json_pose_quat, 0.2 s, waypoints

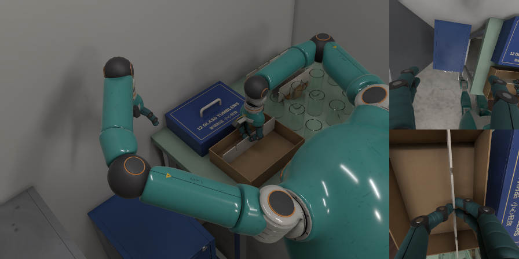R 412 -98 874, 10 -1 -100, 99 -8 10, 0, tips 0 -8 145, 12 6 146, -12 7 146. L 540 254 1075, 0 0 -100, 0 -100 0, 126, tips 0 75 145, 12 -74 147, -12 -74 147. Base. Camera -235 689 1968, 53 -45 -72, -70 -70 -8
{"right": {"position": [0.412, -0.098, 0.874], "rotation": [0.036, 0.733, 0.679, 0.034], "gripper": 0.000, "thumb": [0.000, -0.008, 0.145], "index": [0.012, 0.006, 0.146], "middle": [-0.012, 0.007, 0.146]}, "left": {"position": [0.540, 0.254, 1.075], "rotation": [0.000, 1.000, 0.000, 0.000], "gripper": 0.126, "thumb": [0.000, 0.075, 0.145], "index": [0.012, -0.074, 0.147], "middle": [-0.012, -0.074, 0.147]}, "base": [0.000, 0.000, 0.000]}

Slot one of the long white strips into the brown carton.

{"right": {"position": [0.412, -0.098, 0.861], "rotation": [0.036, 0.733, 0.679, 0.035], "thumb": [0.000, 0.005, 0.139], "index": [0.012, -0.004, 0.141], "middle": [-0.012, -0.005, 0.141]}}
